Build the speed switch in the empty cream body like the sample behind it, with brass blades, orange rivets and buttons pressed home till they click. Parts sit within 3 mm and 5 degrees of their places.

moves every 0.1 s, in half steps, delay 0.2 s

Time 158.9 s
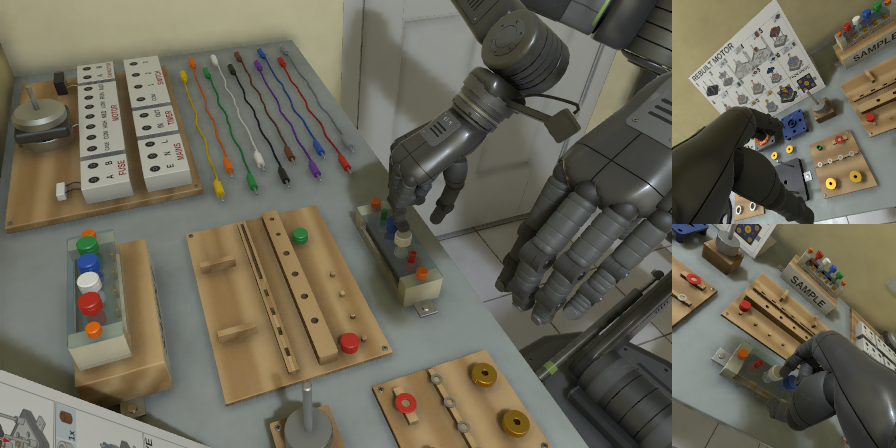C543 R526611373499600499406499466017t515524624i515569625m506544574r490540566l479539560e541555461 L542569318500600500587500550096t515512623i521394624m504394625r487393622l472396602e613551276

hold
hold
R506510501i500502501
R504494500
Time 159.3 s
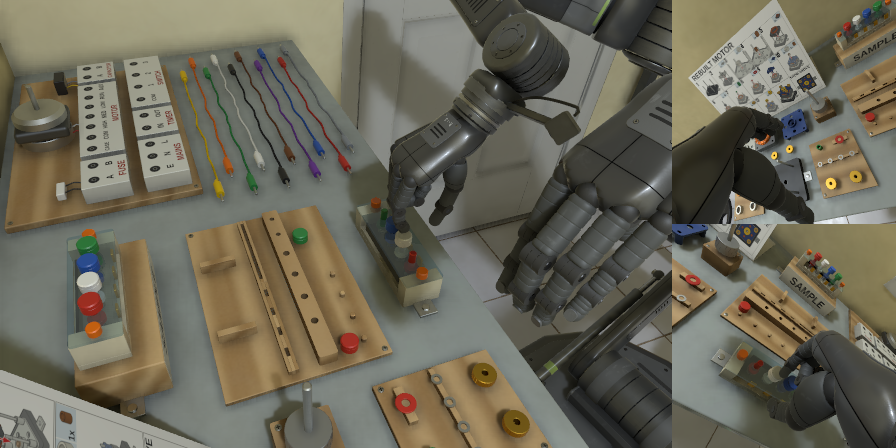C543 R526611373498600499406497466016t515524624i515567625m506544574r490540566l479539560e541555461 L542570318500600500587500550096t515512623i521394624m504394625r487393622l472396602e613551276

R496484500503506495500i500502501
R485476502501514498500
R474476505500524500500e499480486
R464482509502532501500i500499500
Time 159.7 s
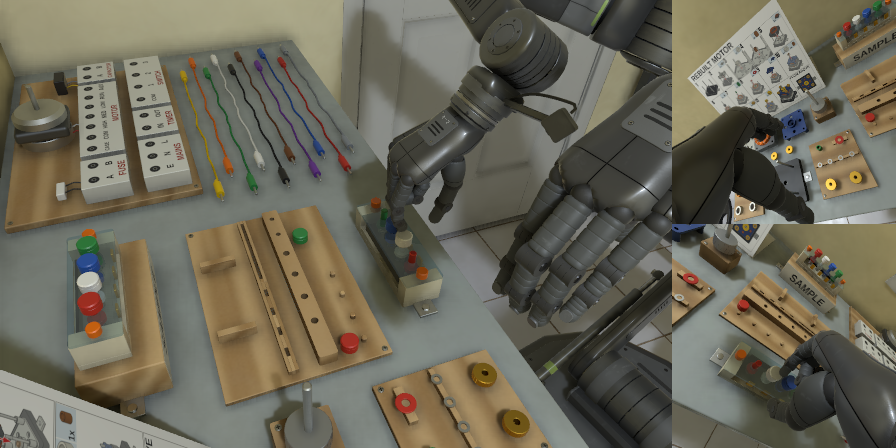C543 R525610374500600500405500468018t515524624i515570626m506544574r490540566l479539560e541554461 L541570318500600500587500550096t515512623i521394624m504394625r487393622l472396602e613551276

R459492510502538501500
R457500509501540503500
R459502510501540503500
R462502510501540503500
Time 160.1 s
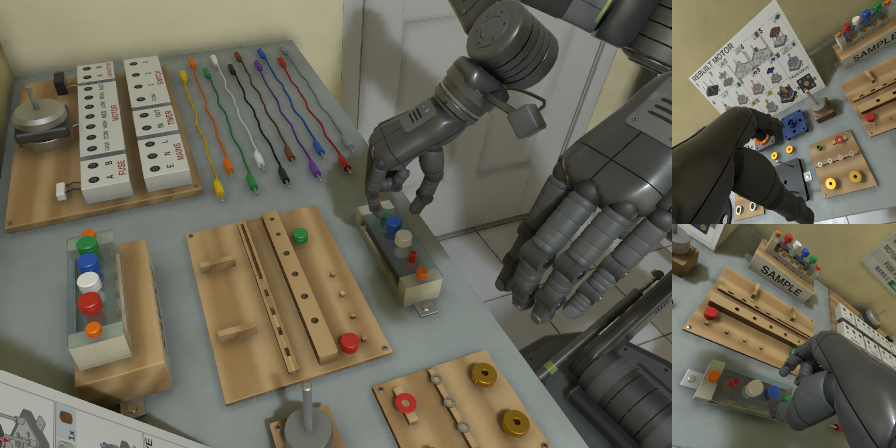C543 R517607375500600501401500490017t515524624i515570626m506544574r490540566l479539560e541551457 L542569318500600500587500550096t515512623i521394624m504394625r487393622l472396602e613550276

R464502509501540503500
R463502508501542503500
R463504508501542503500
R464506509502542501500
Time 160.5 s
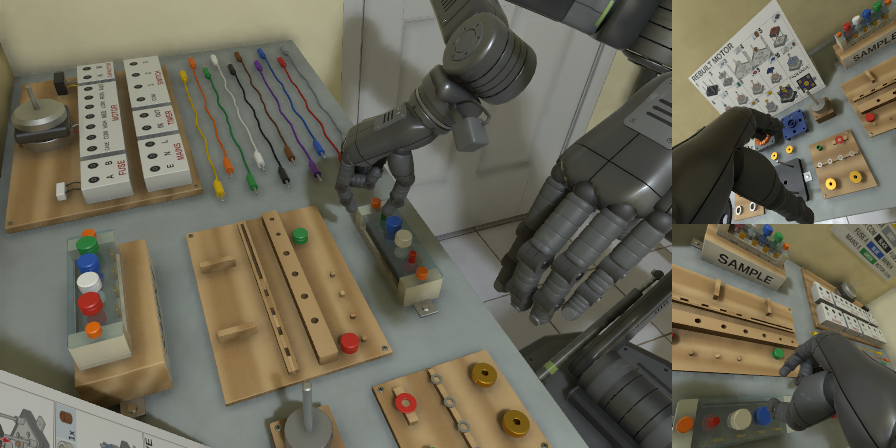C543 R509608377499600501402498517017t515524624i515569626m506544574r490540566l479539560e539551452 L542569318500600500587500550096t515512623i521394624m504394625r487393622l472396602e613550276

R465508507502540501500
R465508507501540503500
R465510507501540503500
R464512509501542503500e492504463
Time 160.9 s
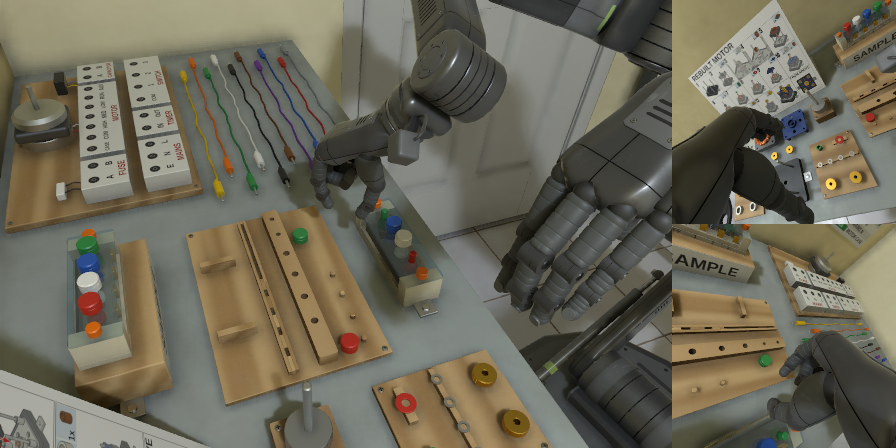C543 R501610379498600502410498544017t515524624i515569626m506544574r490540566l479539560e537552445 L541569318500600500587500550096t515512623i521394624m504394625r487393622l472396602e613550276

R462516510501540503500
R462518510501540503500
R467522508501536503500
R473526507501532503500
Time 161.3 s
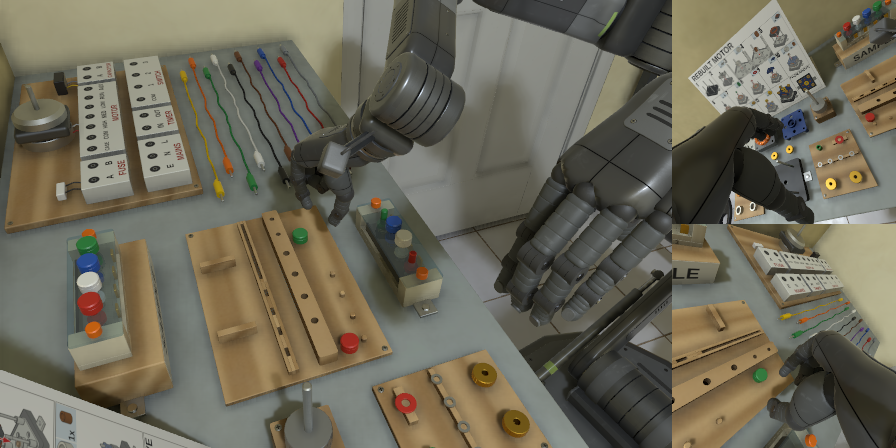C543 R494613381498600503426496567017t515524624i515569626m506544574r490540566l479539560e535553438 L542570318500600500587500550096t515512623i521394624m504394625r487393622l472396602e613551276

R484528504502522501500
R492524502502516501500
R500514500
hold
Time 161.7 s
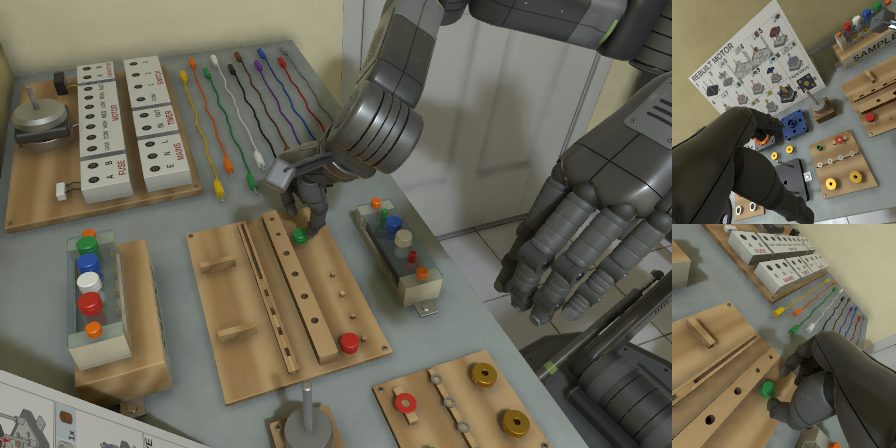C543 R488619382498600504441495581017t515524624i515569626m506544574r490540566l479539560e534557432 L541569318500600500587500550096t515512623i521394624m504394625r487393622l472396602e613550276

hold
hold
R501504498
R501512498
R501518498
